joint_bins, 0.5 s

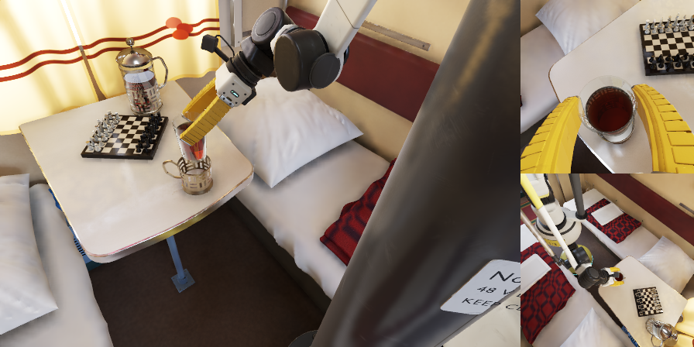R joints -34 45 153 43 77 103, 413 464 171, -18 68 -71, 96 26 0, 63. Torso joints 201. Camera -94 253 558, 71 7 -70, 13 -99 3

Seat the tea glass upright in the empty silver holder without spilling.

126 150 146 128 127 129 121 128
